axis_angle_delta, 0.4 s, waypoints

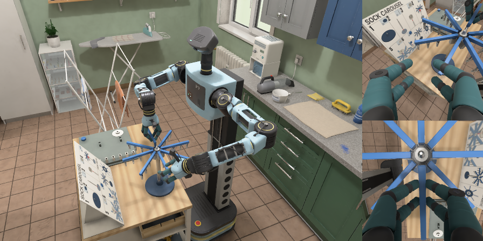R 425 85 304, 1 12 -99, 100 -9 0, 5, tips 19 -11 130, 19 10 131, -19 11 130, -19 -11 130. L 477 369 330, 38 -67 -64, -87 -49 0, 34, tips 18 25 131, 19 -25 131, -19 -25 131, -19 25 131. Base. Camera 792 1107 1155, -38 -73 -57, -88 47 -1

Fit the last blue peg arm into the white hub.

right position: 0.0 0.0 -1.2; rotation: 0.41 -0.91 0.07 0.2; gripper: 0.0; thumb: 0.0 2.0 -1.0; index: 0.0 -3.3 -2.2; middle: 0.0 -3.1 -2.0; ring: 0.0 3.0 -1.9
left position: 0.0 -0.1 0.0; rotation: 0.92 -0.38 -0.10 0.1; gripper: 3.4; index: 0.0 0.0 0.0; middle: 0.0 0.0 0.0; ring: 0.0 0.0 0.0
base: 0.0 0.0 0.0
